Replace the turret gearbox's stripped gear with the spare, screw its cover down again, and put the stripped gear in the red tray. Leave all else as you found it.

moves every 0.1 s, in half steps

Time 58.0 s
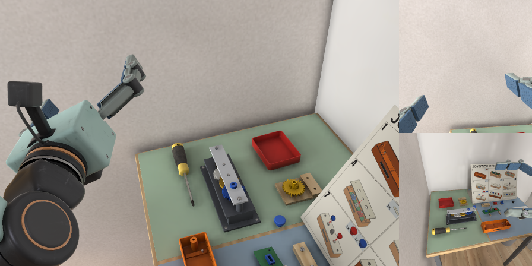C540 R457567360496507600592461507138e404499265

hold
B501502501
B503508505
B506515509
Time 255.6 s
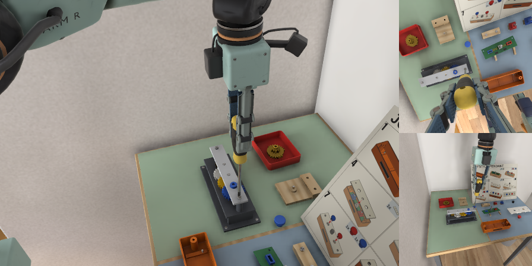C540 R512600366500600500520500402031e458517297

R498512499500542500500
R498508499500586500500
R498506499499604502500
R497506501499608502500
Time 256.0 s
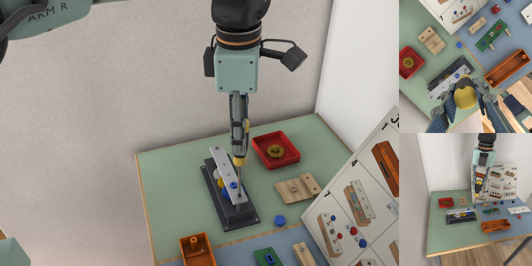C540 R511602366500600500472500404031e455515300

R497506501500610500500
R497506501500608500500
R497508501501610503500
R499508502501610503500
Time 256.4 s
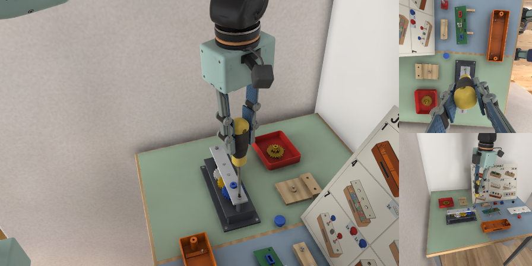C540 R511602366500600500411500454031e451512304

R499508504499610502500e491496514
R499508504500606500500e492496512
R499508502502606501500
R501508503502608501500
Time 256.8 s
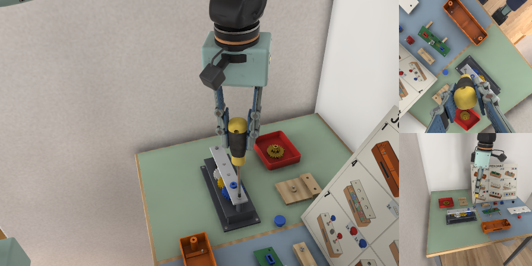C540 R511602366500600500406500533031e449511307

R501508503501608503500
R501508503501608503500
R500508500502610501500
R499508502500608500500
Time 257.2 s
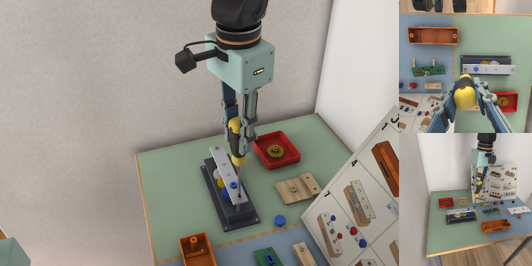C540 R511602366500600500458500591031e446510311

R501508503500610500500
R502508501501608503500
R501508498502608501500
R500508500500610500500
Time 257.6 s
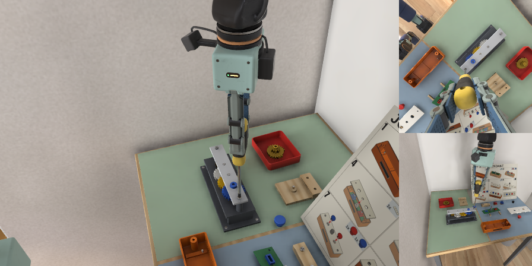C540 R511602366500600500537500593031e444510314

R499508502499610502500
R500508500499608502500
R498508499500608500500
R498508499500600500500
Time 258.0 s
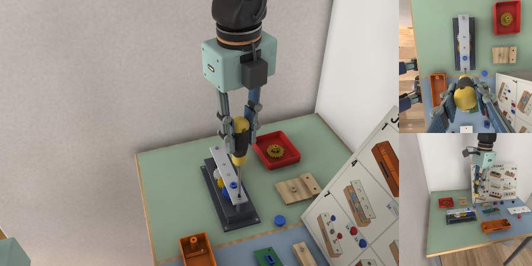C540 R511602366500600500593500537031e441510317

R500508500499564502500
R499508502499522502500
hold
hold
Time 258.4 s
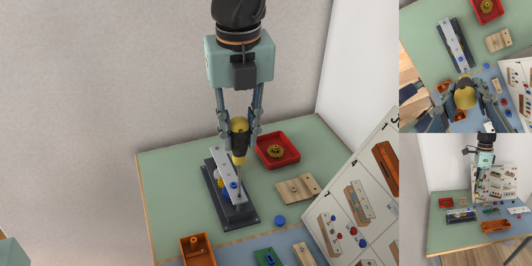C540 R511602366501600500600499510031e441510318

R500498500
R502490501501494503500
R502488501502456501500
R502494501501416498500
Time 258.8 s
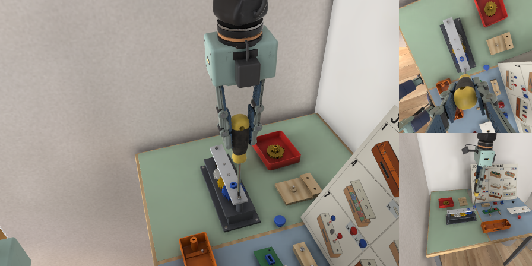C540 R512600366500600500599500517031e441510317

R500498500498398499500
R499500502500394500500
R499500502500396500500e513502481
R498500499500394500500
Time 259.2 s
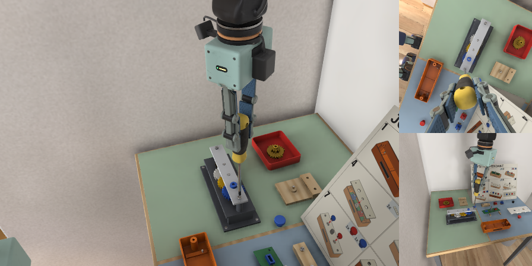C540 R511600367500600500552500586031e443510314

R500498500500392500500
R499500502500394500500
R498500499500394500500
R498500499500394500500
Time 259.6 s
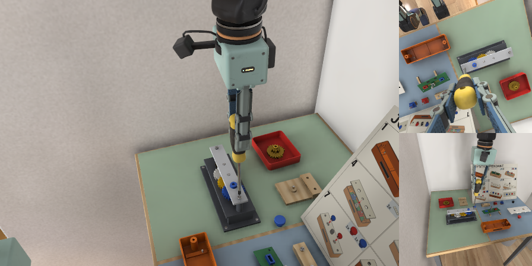C540 R511600367500600500474500597031e445510311

R498500499500392500500
R498500499500394500500
R498500499501394498500
R498498499501394498500
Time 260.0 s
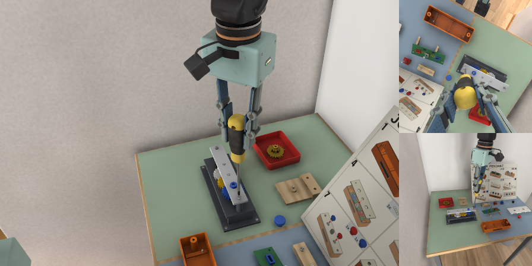C540 R511600366500600500412500547031e447511308

R501498498498394499500
R501500498498394499500
R500500500500394500500
R501500498500396500500e519508477
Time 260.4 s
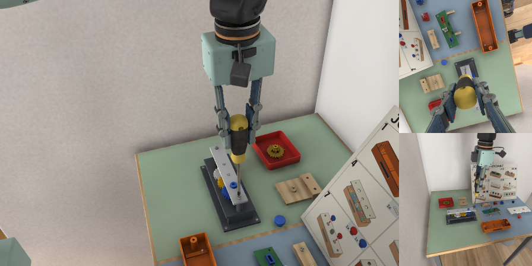C540 R511600366500600500405500468031e450512305

R501500498500396500500
R501500498500394500500
R500498500500394500500
R501498498500394500500
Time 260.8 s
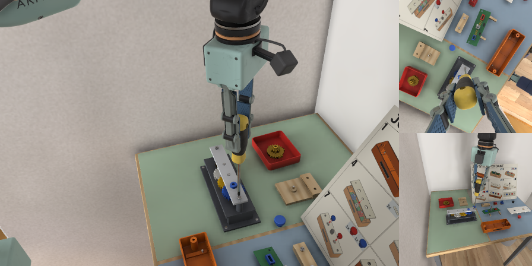C540 R511600366500600500448500414031e454514301

R503500499500394500500
R503502499500402500500
R500510500500440500500
R500516500500486500500
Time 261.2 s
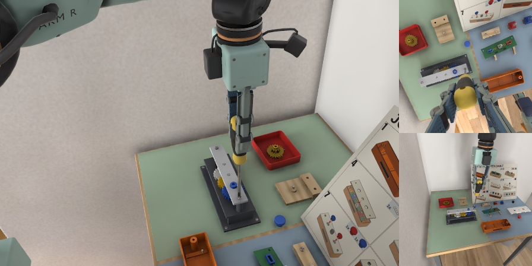C540 R511601366500600500522500402031e458516298

R499512502500542500500
R498508499500584500500
R497506501500602500500
R497506501499608502500
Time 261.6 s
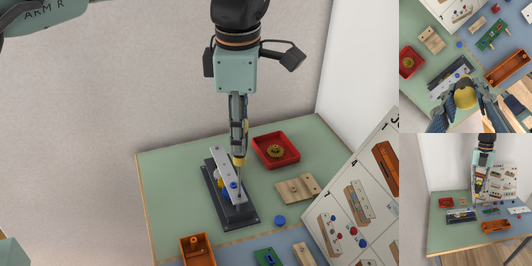C540 R511602366500600500472500404031e455514300

R499506502499608502500
R499506502499610502500
R497506501500608500500
R497506501500608500500
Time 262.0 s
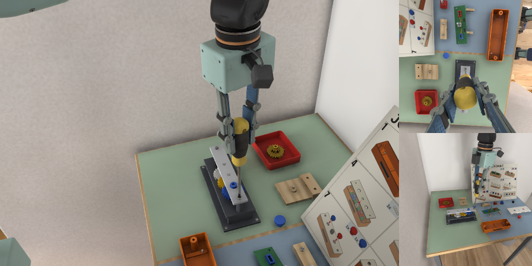C540 R511602366500600500411500455031e451512305

R499506502501608503500
R501506503501610503500
R501506503499608502500
R499506502500608500500e494498511
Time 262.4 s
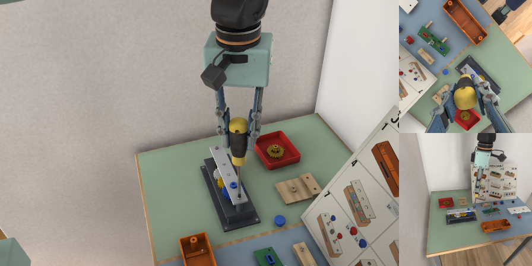C540 R511602366500600500406500533031e448511309

R499508502502608501500
R500508500502608501500
R501508503501608503500
R501508503501608503500
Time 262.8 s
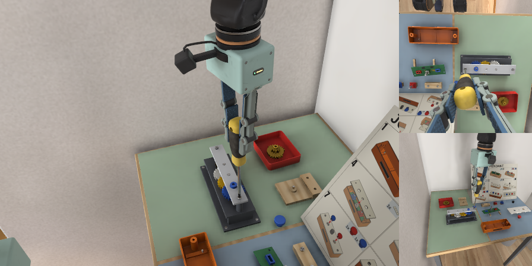C540 R511602366500600500458500591031e446511311

R500508500502610501500
R500508500500610500500
R499508502500608500500
R500508500501608503500
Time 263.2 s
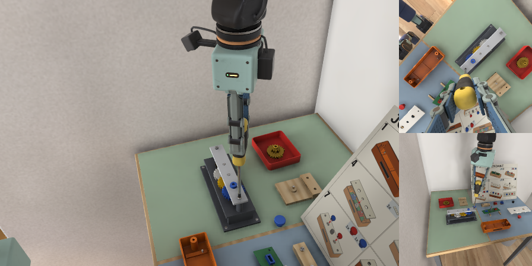C540 R511602366500600500528500596031e444510314

R500508500502608501500
R499508502500608500500
R499508502499608502500
R500508500502602501500
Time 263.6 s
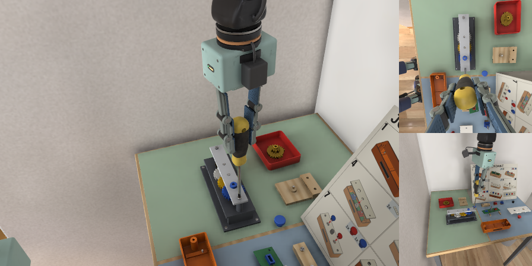C540 R511602366500600500593500537031e442510317

R498508499502562501500
R497508501500524500500
hold
hold
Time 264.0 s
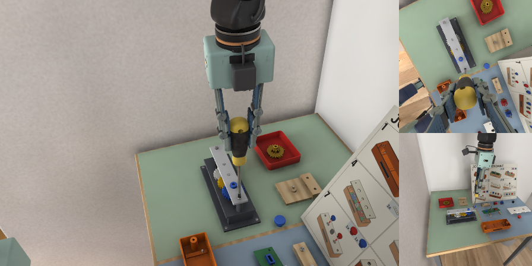C540 R511602366501600500600499510031e440510318

R502498501
R502490501499494502500
R502488501500456500500
R502494501501416498500
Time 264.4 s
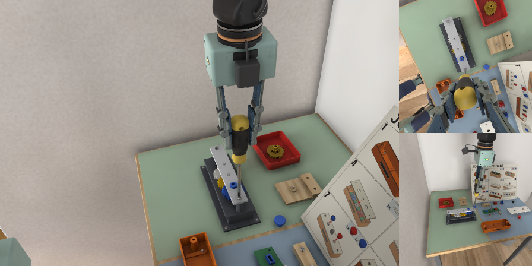C540 R512600366500600500597500524031e441510318

R500498500500398500500
R499498502500394500500
R499498502500394500500
R500500500500394500500
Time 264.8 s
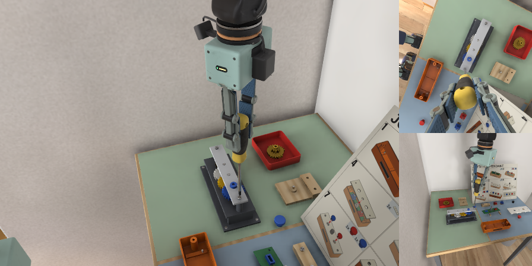C540 R511600366500600500551500586031e443510315

R499500502500394500500
R498500499500396500500
R498500499500394500500e513502481
R498500499500394500500
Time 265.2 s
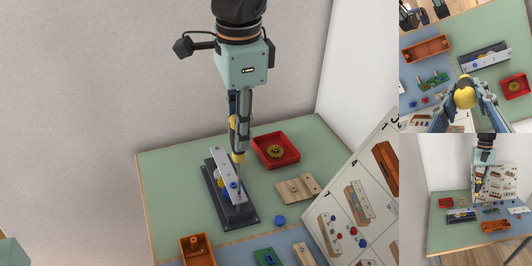C540 R511600366500600500473500596031e445510312

R500500500500396500500
R498500499500396500500
R498500499499392497500
R498500499501392498500
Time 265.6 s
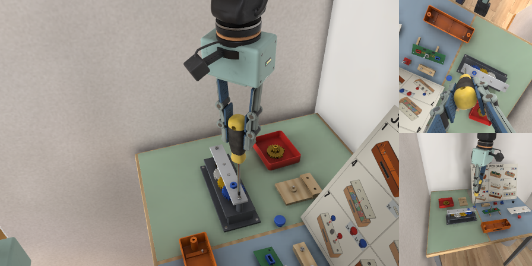C540 R511600366500600500412500548031e447511309

R500498500500394500500
R501498498500394500500
R501500498500392500500
R501500498500394500500
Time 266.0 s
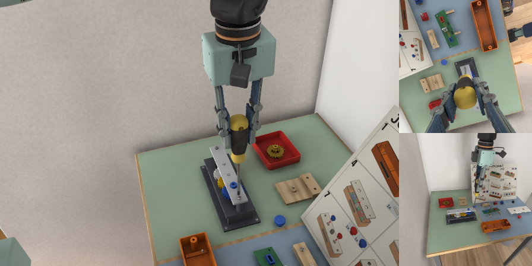C540 R511600366500600500405500469031e450512306

R500500500501394498500e520510479
R500500500501394498500
R501500498498394499500
R501498498498394499500
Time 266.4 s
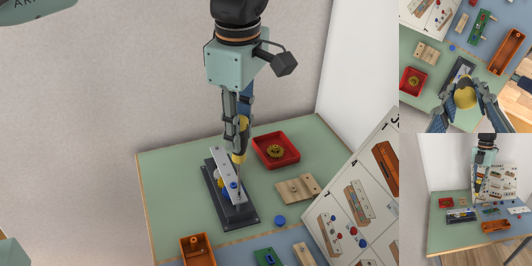C540 R511600366500600500448500415031e454514301

R500500500500392500500
R501502498500402500500
R503510499500440500500
R500516500500486500500
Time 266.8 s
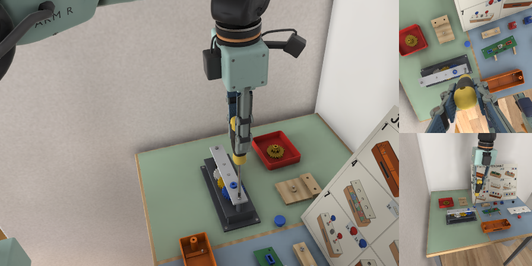C540 R511601366500600500522500402031e457516298

R499512502502542501500
R497508501500584500500
R497506501499604502500
R497506501499608502500
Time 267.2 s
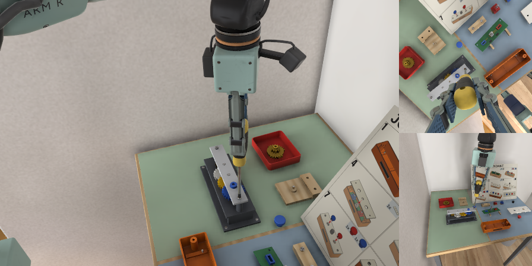C540 R511602366500600500471500404031e454514301

R499506502501608503500
R499506502501608503500
R499506502499608502500
R499506502500608500500
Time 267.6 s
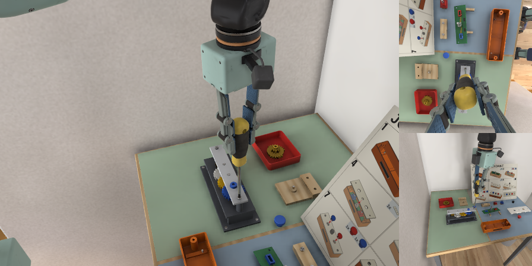C540 R511602366500600500411500455031e451512305

R499506502500608500500
R499506502499608502500
R501506503501608503500
R499506502502608501500
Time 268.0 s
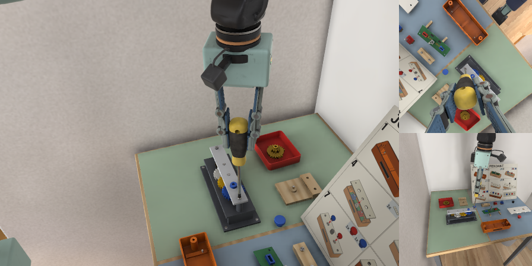C540 R511602366500600500405500533031e448511309

R499506502502610501500
R499506502499608502500
R502508501501608503500
R500508500502608501500
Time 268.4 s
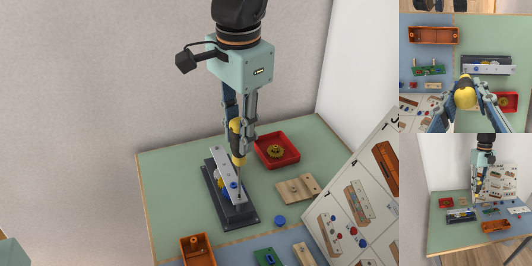C540 R511602366500600500458500591031e445511312

R500508500502610501500e495498509
R499508502499610502500
R500508500501608503500
R498508499502606501500
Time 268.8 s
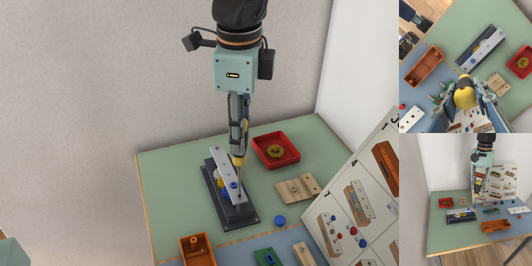C540 R511602366500600500537500593031e443510315

R497508501502608501500
R499508502499610502500
R499508502499608502500
R500508500502600501500
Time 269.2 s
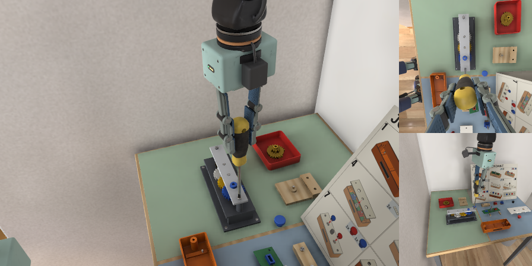C540 R511602366500600500593500537031e441510318

R498508499502564501500
R499508502
hold
hold
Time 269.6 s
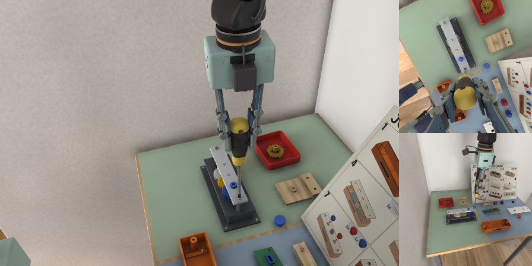C540 R511602366500600500599500510031e440510318

R500498500
R502490501500494500500
R502488501500456500500
R500494500500416500500
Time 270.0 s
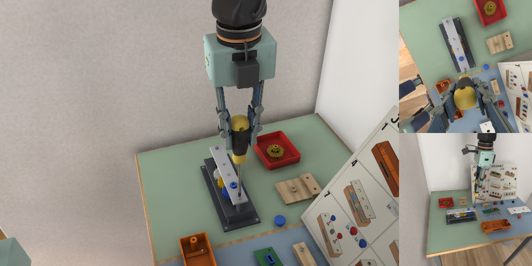C540 R511601366500600500597500524031e440510318

R500500500500398500500
R499500502500394500500
R499498502500392500500
R502498501500394500500
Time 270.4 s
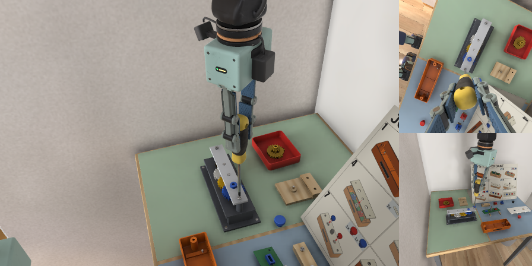C540 R511601366500600500560500580031e442510315

R499500502500394500500
R499500502500394500500
R498500499500394500500
R498500499500394500500e513502481
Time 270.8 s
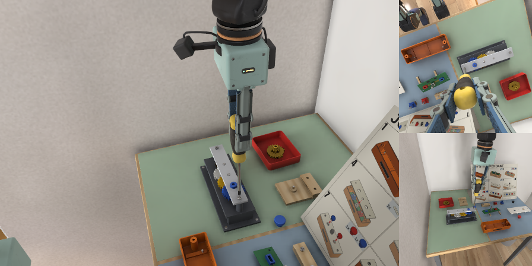C540 R511600367500600500474500596031e445510313

R498500499500392500500
R500500500500394500500
R500500500501394498500
R498500499501394498500
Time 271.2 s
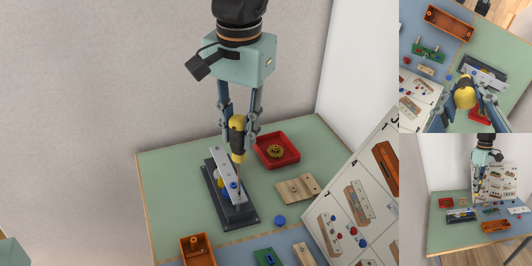C540 R511601367500600500412500547031e447511309

R498498499500394500500
R500498500498394499500
R501500498498394499500
R499500497500392500500
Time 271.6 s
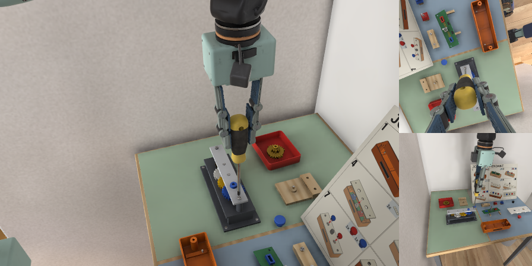C540 R511600366500600499405500469031e450512306

R501500498500394500500
R501500498500394500500e519508477
R500500500500394500500
R501500498500394500500
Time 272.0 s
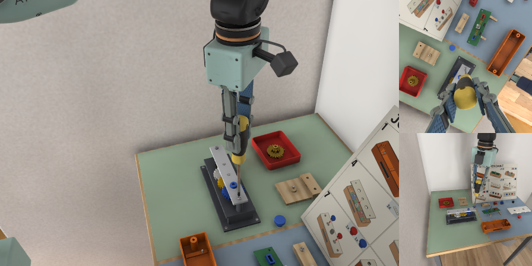C540 R511601366500600499457499410031e453513302

R500498500500396500500
R502500501500400500500
R503510499500438500500
R500518500502486501500
